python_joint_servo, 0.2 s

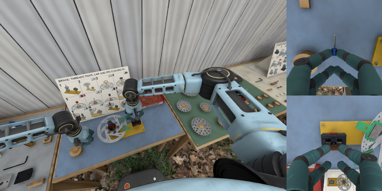R joints 84 22 -99 98 -97 79 161, 430 -29 882, 0 0 -100, -11 99 0, 13, tips 19 -14 132, 19 15 132, -19 14 131, -19 -14 131. L joints 93 63 -124 120 -106 62 -22, 372 251 814, 0 0 -100, 11 -99 0, 5, tips 19 10 132, 19 -10 131, -19 -5 130, -19 5 130. Torso joints 705. Base. Camera 130 -15 1402, 64 -14 -76, -21 -98 0
right.servo_j([1.471, 0.387, -1.735, 1.713, -1.699, 1.385, 2.804])
right.gripper.move(0.013)
right.move_thumb(0.019, -0.014, 0.132)
right.move_index(0.019, 0.015, 0.132)
right.move_middle(-0.019, 0.014, 0.131)
right.move_ring(-0.019, -0.014, 0.131)
left.servo_j([1.618, 1.092, -2.169, 2.096, -1.858, 1.083, -0.387])
left.gripper.move(0.005)
left.move_thumb(0.019, 0.010, 0.132)
left.move_index(0.019, -0.010, 0.131)
left.move_middle(-0.019, -0.005, 0.130)
left.move_ring(-0.019, 0.005, 0.130)
torso.move(0.705)
base.move(0.000, 0.000, 0.000)

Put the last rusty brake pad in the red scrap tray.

right.servo_j([1.503, 0.396, -1.708, 1.733, -1.666, 1.420, 2.808])
right.gripper.move(0.010)
right.move_thumb(0.019, -0.014, 0.131)
right.move_index(0.019, 0.013, 0.131)
right.move_middle(-0.019, 0.013, 0.131)
left.gripper.move(0.000)
left.move_thumb(0.019, -0.004, 0.125)
left.move_index(0.019, 0.015, 0.117)
left.move_middle(-0.019, 0.014, 0.119)
left.move_ring(-0.019, -0.013, 0.119)
